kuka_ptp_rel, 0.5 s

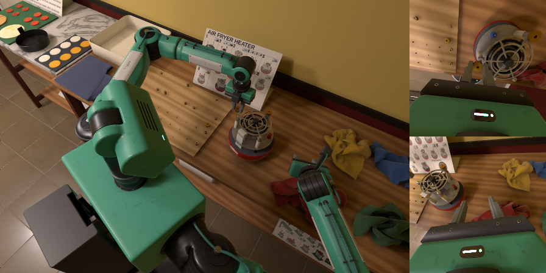R joints 69 69 -68 132 54 -51 39, 567 -217 1101, 69 42 -59, 52 -85 0, 52. L joints 99 33 -95 100 97 -88 83, 585 121 1073, 1 0 -100, 28 -96 0, 23. Torso joints 676. Base. Camera -10 -323 1887, 40 43 -81, 74 -67 1

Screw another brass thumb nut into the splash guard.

R: PTP_REL {A1 -0.02, A2 0.04, A3 0.00, A4 -0.02, A5 0.03, A6 0.06, A7 -0.04}
L: PTP_REL {A1 -1.23, A2 -1.16, A3 -0.65, A4 -0.14, A5 -1.67, A6 1.11, A7 2.16}
L: GRIP(0.7)
